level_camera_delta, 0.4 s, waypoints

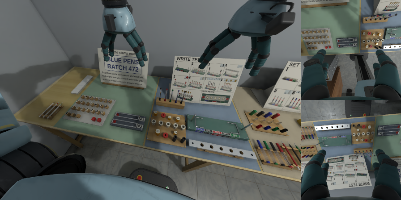R 219 155 264, 0 100 0, -97 0 26, 112, tips 19 -66 131, 19 66 131, -19 66 131, -19 -66 131. L -87 174 341, 0 100 0, 97 0 -26, 112, tips 19 66 131, 19 -66 131, -19 -66 131, -19 66 131. Base. Head 15 50. Camera 567, 0 77 64, 100 0 0

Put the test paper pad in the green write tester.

R500500500500500500500 L500500500500500500500 B533606469 E500500
